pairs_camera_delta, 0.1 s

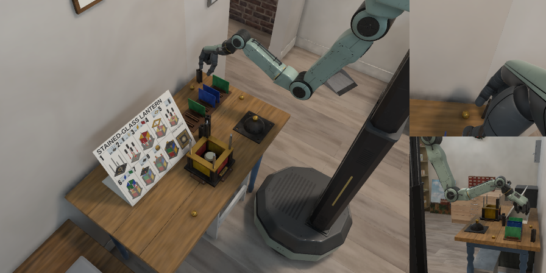R 2 -333 1659, -31 75 59, -58 -64 51, 24, tips 19 26 149, 19 86 150, 8 52 89, -14 48 80. Base. Camera 1285, 1 -61 -79

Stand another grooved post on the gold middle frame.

position x=-2 y=-28 z=+44 rotation rx=+0.5 ry=+1.0 rz=+1.8 grip=-1 thumb thumb_x=+1 thumb_y=-1 thumb_z=+0 index index_x=+0 index_y=-1 index_z=+0 middle middle_x=+0 middle_y=+0 middle_z=+0 ring ring_x=+0 ring_y=+0 ring_z=+0 | base forward=+0 left=+0 turn_left=+0.0
